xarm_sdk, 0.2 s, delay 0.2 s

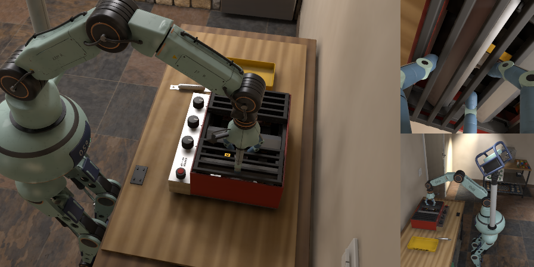R 607 -46 992, -1 0 -100, 0 100 0, 62, tips 0 -49 147, 27 21 145, -25 21 145. Base. Camera 634 -758 1954, -12 62 -77, 98 20 0
arm.set_servo_cartesian([606.8, -46.3, 991.7, 179.8, -0.3, 179.8])
arm.set_gripper_position(369)
arm.move_thumb(0.0, -49.2, 147.0)
arm.move_index(27.4, 20.9, 145.2)
arm.move_middle(-25.1, 21.3, 144.9)
base.move(0.0, 0.0, 0.0)

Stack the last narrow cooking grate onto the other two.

arm.set_servo_cartesian([605.8, 11.9, 1028.5, 180.0, -0.2, 179.9])
arm.set_gripper_position(280)
arm.move_thumb(0.0, -13.5, 136.6)
arm.move_index(21.4, -3.8, 138.2)
arm.move_middle(-19.5, -5.5, 137.0)
